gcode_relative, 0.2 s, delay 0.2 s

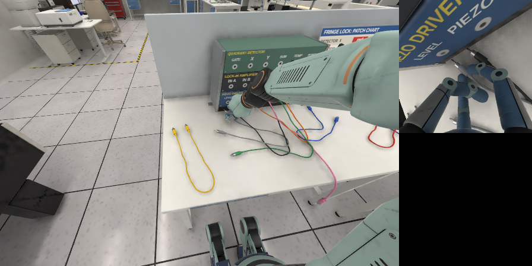R 533 -5 878, 53 14 -84, -73 -43 -53, 19, tips 0 29 108, 13 4 144, -9 -1 143. Base. Head -9 49. Camera 96 198 1276, 65 -10 -75, -15 -99 0

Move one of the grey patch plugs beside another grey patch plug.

G91 G1 X-22.2 Y13.9 Z16.7 A0.0 B-0.1 C2.1 S3.8
